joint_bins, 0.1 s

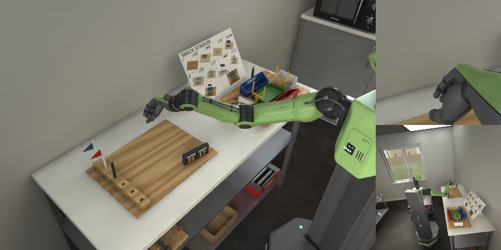R joints 42 46 79 -84 97, 609 -609 1058, 67 -16 -73, -22 -98 2, 23, tips 15 28 125, 21 65 125, 4 66 126, -12 65 122. Torso joints 658. Base. Camera 1004 378 1917, -39 -65 -65, -86 52 0

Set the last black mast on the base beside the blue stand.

128 128 127 128 128 61 128 128 128 128 128 128 128 128 128 128 128 128 128 142 128 136
